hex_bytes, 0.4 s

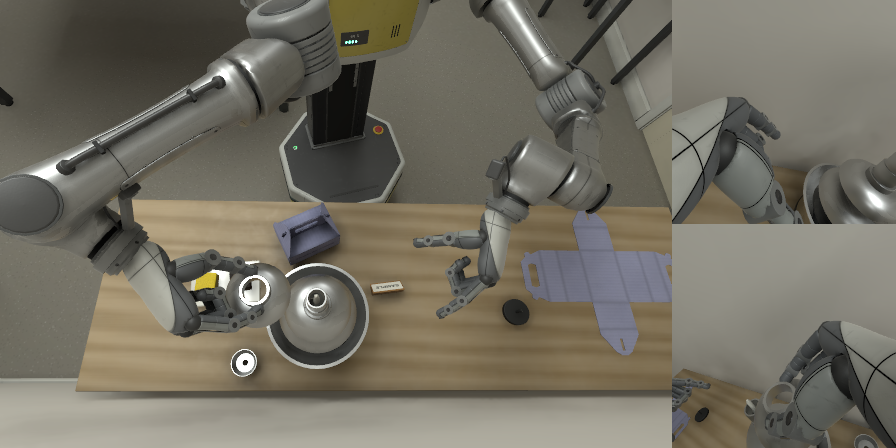R -95 478 88, 77 61 19, 20 6 -98, 23, tips 14 22 134, 16 74 135, 7 48 67, -11 46 60. L 179 582 136, -77 61 -18, -27 -6 96, 73, tips 9 10 133, 16 -112 134, 7 -47 80, -11 -44 72. Camera 845, 3 93 36, 100 -4 0

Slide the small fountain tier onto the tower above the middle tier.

A1387DA018838067A3EDD8008008008008008008008008008008008007FD7FE7FE8008008004AB800800800800800800800800800800800800
